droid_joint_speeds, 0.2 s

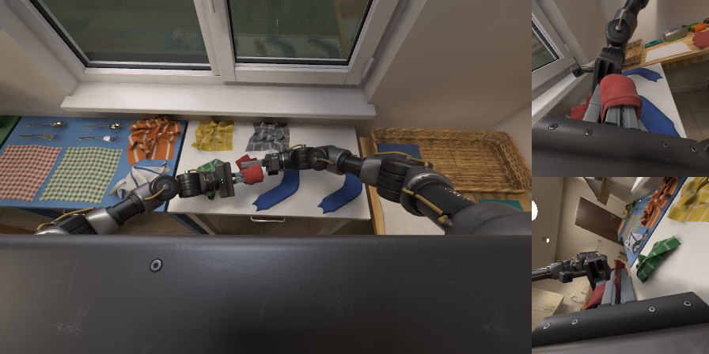R joints 44 14 -87 58 -13 44 -94, 480 74 942, -7 99 -10, 62 -4 -78, 4. L joints 18 32 -55 87 -24 21 168, 437 44 944, 25 -95 -16, -82 -12 -56, 4. Torso joints 929. Base. Head 0 64. Camera 112 0 1604, 43 0 -90, 0 -100 0

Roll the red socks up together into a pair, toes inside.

[-0.01, -0.09, -0.17, -0.16, 0.26, 0.01, -0.49, 0.95, -0.15, -0.14, 0.38, -0.18, -0.40, -0.07, 0.06, 0.96, -0.001, 0.000, 0.000, 0.00, 0.00, 0.00]
